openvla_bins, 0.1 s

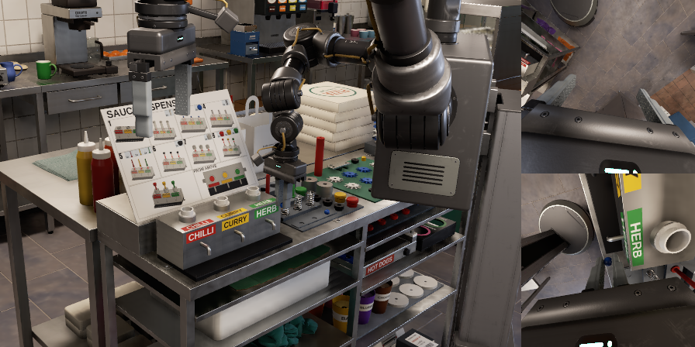R 59 76 1631, -4 94 35, -69 -27 67, 15. L -131 -78 849, -3 94 34, -30 32 -90, 110. Base. Camera 746, 3 -94 -34

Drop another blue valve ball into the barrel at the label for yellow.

104 121 122 128 128 128 27 128 128 128 128 128 128 255 128 128 128
